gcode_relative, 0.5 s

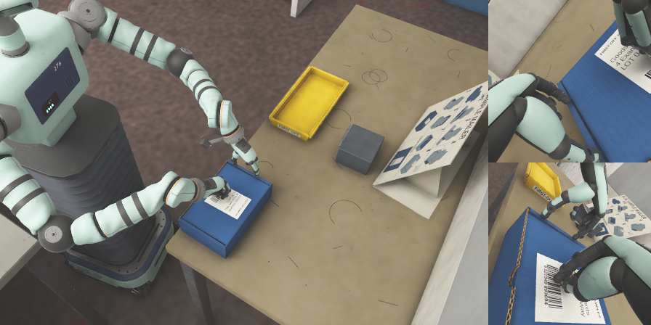R 575 -34 985, 15 16 -98, 63 75 21, 0, tips 12 43 101, 21 42 105, 3 42 105. L 612 76 987, -1 0 -100, -98 22 1, 45, tips 12 0 104, 13 -79 105, 5 -36 63. Base. Camera 860 -593 2063, -20 53 -83, 93 36 0

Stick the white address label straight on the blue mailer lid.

T1 G91 G1 X1.7 Y26.3 Z0.9 A0.0 B0.0 C0.0 S0.1
T2 G91 G1 X-0.3 Y-0.4 Z0.2 A0.0 B0.0 C0.0 S44.7
